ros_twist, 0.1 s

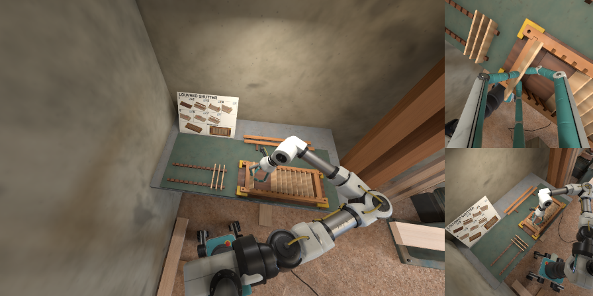R 402 -264 127, 9 30 -95, -32 -89 -31, 18, tips 0 -5 199, 17 10 199, -17 10 199. Base. Camera 117 -25 998, 49 -10 -86, -21 -98 -1

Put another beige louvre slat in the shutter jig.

twist: {linear: {x: -0.089, y: -0.269, z: 0.002}, angular: {x: 0.42, y: -0.11, z: 0.02}}
gripper: {position: 0.003}
thumb: {thumb_x: 0.000, thumb_y: 0.000, thumb_z: 0.000}
index: {index_x: 0.000, index_y: 0.000, index_z: 0.000}
middle: {middle_x: 0.000, middle_y: 0.000, middle_z: 0.000}
cmd_vel: {linear: {x: 0.000, y: 0.000}, angular: {z: 0.00}}
